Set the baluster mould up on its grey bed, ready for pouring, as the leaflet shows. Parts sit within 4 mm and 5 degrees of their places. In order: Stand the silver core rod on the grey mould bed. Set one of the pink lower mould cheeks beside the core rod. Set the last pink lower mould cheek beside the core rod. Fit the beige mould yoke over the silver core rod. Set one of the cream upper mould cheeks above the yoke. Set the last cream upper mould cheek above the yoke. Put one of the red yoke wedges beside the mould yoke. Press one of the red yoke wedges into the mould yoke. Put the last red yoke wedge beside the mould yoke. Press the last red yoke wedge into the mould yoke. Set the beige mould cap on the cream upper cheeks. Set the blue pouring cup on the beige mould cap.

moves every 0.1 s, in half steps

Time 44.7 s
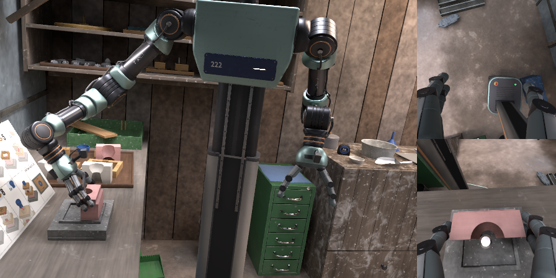C515 R421620496563577509515499401120t500431645i512568647m488568646e417548557 L582600484495595471401500517126t500575645i512426647m488426647e606552577

hold
R503468500
R503438500
R501416499498506510500
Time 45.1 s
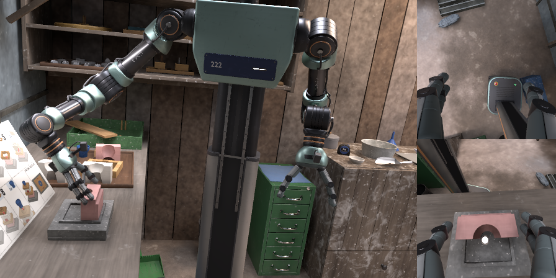C515 R421613496563577509515499401120t500431645i512568647m488568647e414545559 L582600484495595471401500517126t500575645i512426647m488426647e606552577

R506410495498512518500
R515412478498516524500
R523426457499520525500
R521454431499522528500
